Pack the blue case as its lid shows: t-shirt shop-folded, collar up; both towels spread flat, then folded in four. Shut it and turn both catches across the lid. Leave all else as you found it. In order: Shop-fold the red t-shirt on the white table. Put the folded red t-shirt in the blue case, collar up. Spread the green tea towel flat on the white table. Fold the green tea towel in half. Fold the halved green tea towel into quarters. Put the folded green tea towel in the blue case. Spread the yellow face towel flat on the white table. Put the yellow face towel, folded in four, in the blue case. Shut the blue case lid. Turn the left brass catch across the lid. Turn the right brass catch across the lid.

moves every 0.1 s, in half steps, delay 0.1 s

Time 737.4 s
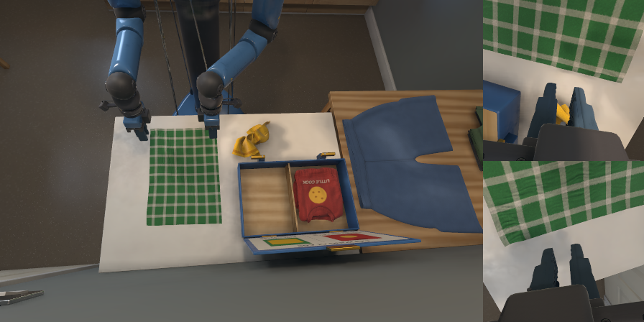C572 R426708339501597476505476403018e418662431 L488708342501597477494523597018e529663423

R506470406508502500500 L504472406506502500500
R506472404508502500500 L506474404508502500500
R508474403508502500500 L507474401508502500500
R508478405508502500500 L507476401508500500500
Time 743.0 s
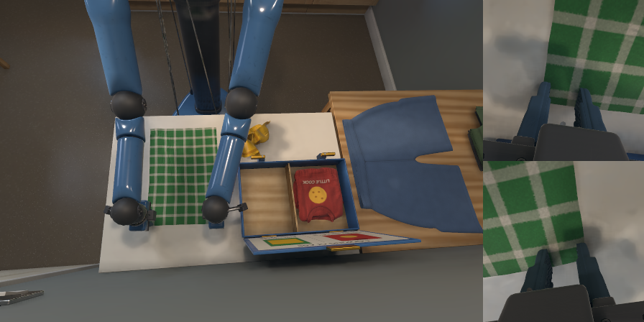C572 R431735270499600500502500400030e425671350 L493735272500600500498500600030e511661348

hold
hold
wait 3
R498498501
hold
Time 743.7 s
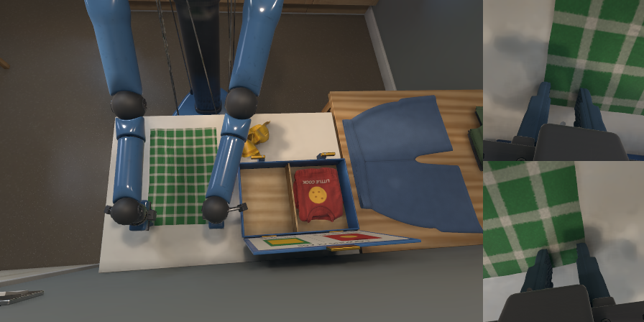C572 R431735271499600500502500400030e425671350 L493735272500600500498500600030e511660348

hold
hold
R500502500 L501500502
R500504500 L501504502
R501506502 L500506500
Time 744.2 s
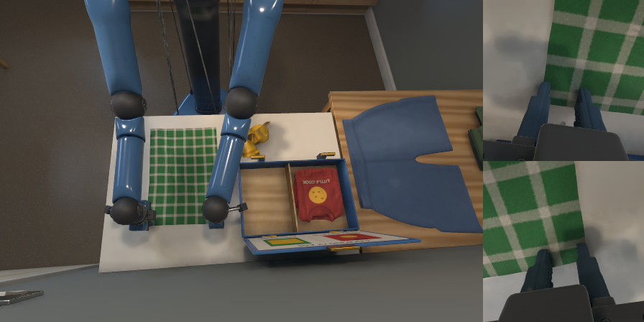C572 R431735271499600500502500400030e425671350 L493735272500600500498500600030e511660348

R501506502 L500506500
R501506502 L500506500
hold
hold
